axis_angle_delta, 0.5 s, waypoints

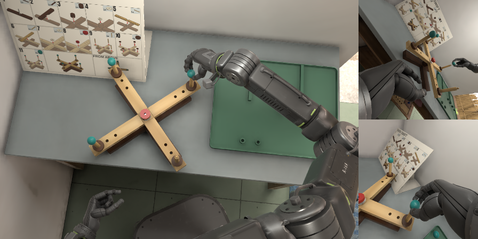R 518 -221 187, -3 35 -94, 100 9 1, 16, tips 13 25 105, 21 54 106, 5 53 105, -8 36 47, -19 35 42. L 288 110 107, 1 -100 1, -91 0 41, 8, tips 12 -25 105, 13 -54 106, 6 -37 62, -8 -33 55, -18 -33 50. Base. Camera 186 -37 1130, 23 -10 -97, -40 -92 0

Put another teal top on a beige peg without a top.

right position: -0.1 -0.2 -0.2; rotation: -0.24 -0.83 0.50 0.2; gripper: 0.1; thumb: 0.2 1.4 -0.4; index: -0.2 -0.9 -0.3; middle: 0.0 -0.5 -0.2; ring: 0.0 -0.1 0.1; little: 0.0 0.0 0.0
left position: 0.0 0.0 0.0; rotation: 0.65 -0.76 0.04 0.1; gripper: 0.8; thumb: 0.0 0.0 0.0; index: -0.1 0.0 0.0; middle: 0.0 0.0 0.0; ring: 0.0 0.0 0.0; little: 0.0 0.0 0.0
base: 0.0 0.0 0.0
